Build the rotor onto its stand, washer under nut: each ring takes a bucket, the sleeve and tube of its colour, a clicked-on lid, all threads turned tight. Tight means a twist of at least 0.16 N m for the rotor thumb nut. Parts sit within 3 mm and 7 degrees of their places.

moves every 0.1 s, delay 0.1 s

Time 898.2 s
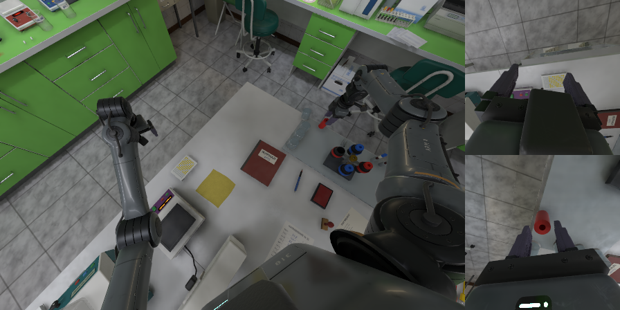C568 R633685375500600500484500401046e617587309 L406649327484598507584510554094e437621239

R500507500
R501503500
hold
hold
hold
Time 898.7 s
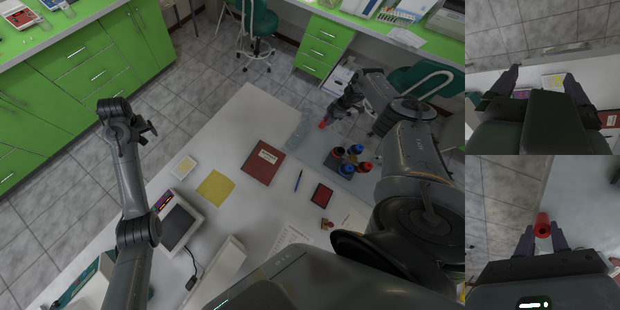C568 R634688375500600500484500401034e615589310 L406649327484599507584510554094e437621239

hold
R500499500
R500495499
R500488498
R501477493e525480487
R501469486
R502469474500500502500
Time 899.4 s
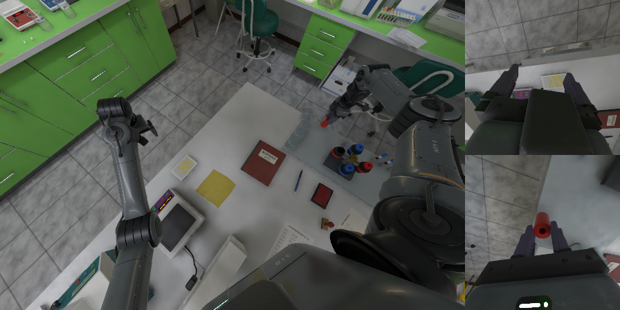C568 R634681373500600500484500401034e621585307 L406649327484598507584510554094e437621239

R501473463500500505500
R500476457501500505500
R500477455500500505500
R500478455500500505500
R501478455500500505500
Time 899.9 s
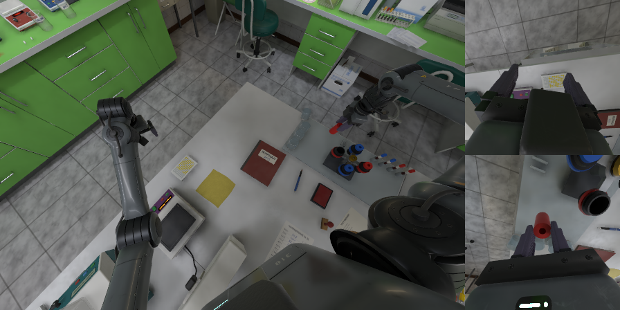C568 R634667351494600501484500401034e641565287 L406649327484599507584510554094e437621239

R501478456500500505500e514466461
R501480458500500504500e511473461
R500483463500500504500
R500487470500499504500
R501497479
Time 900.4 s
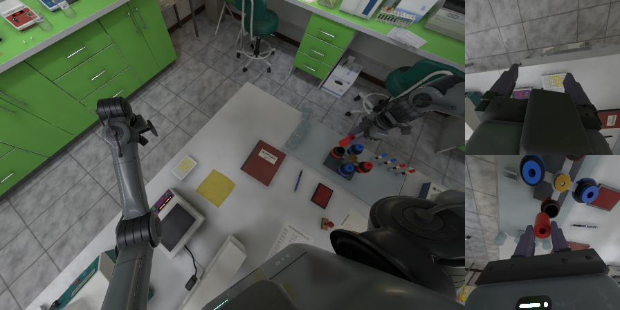C568 R634656329487599502484500401034e649547266 L406649327484599507584510554094e437621239

R501507486500500501500
R500511493
R500509498
R501505500
hold
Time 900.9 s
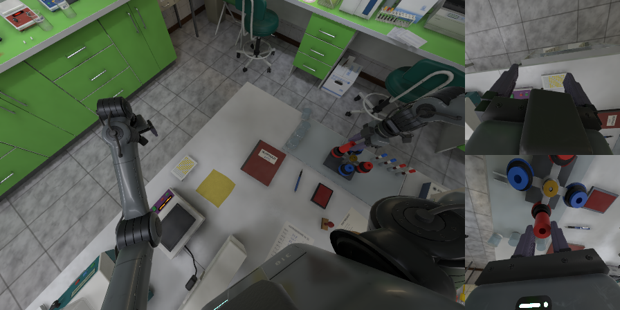C568 R635659324485599502484500401034e649545262 L406649327484599507584510554094e437621239

R500500500
hold
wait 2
R500503501500500501500
R500506501
R500506501
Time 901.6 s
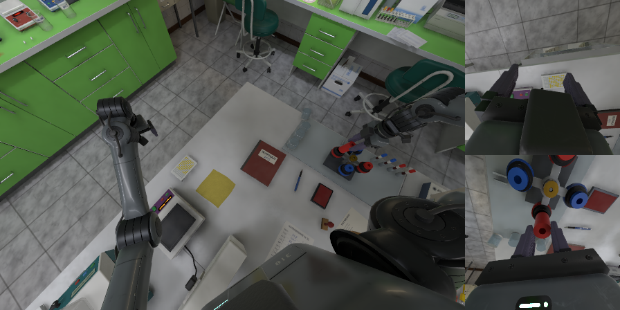C568 R635660324485599502484500401034e649545262 L406649327484598507584510554094e437621239

R501505501500500498500
R499505500500500495500
R497505500499500493500
R496506501498500492500
R496508501499500493500
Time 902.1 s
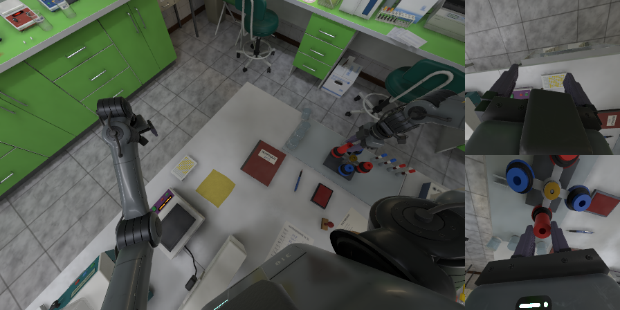C568 R634663324492600501484500401034e649547266 L406649327484598507584510554094e437621239

R497513501499500495500
R499517500499500497500
R499517500500500498500
R500514500
R500511500
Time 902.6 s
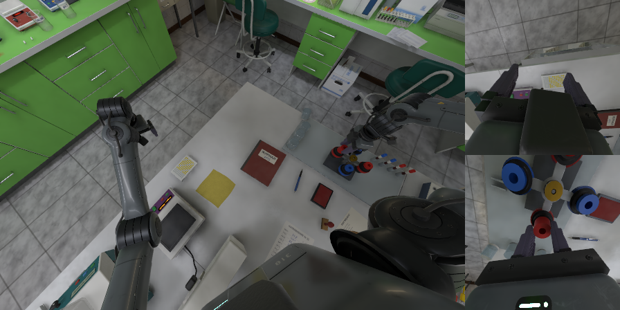C568 R633671325499600500484500401034e648551272 L406649327484598507584510554094e437621239

R500508500500500500512
R500504500
hold
hold
hold
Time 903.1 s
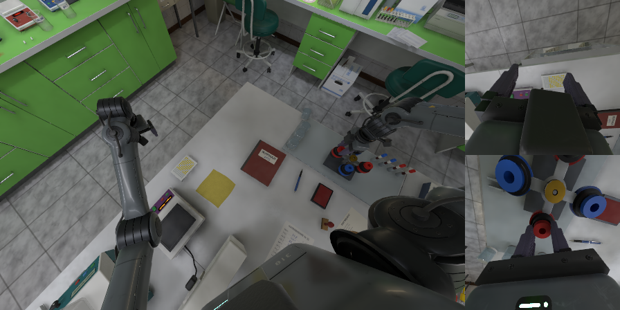C568 R633674325499600500484500401036e648552272 L406649327484598507584510554094e437621239

hold
R500499500
R501494500
R503489500500500500483
R512486500
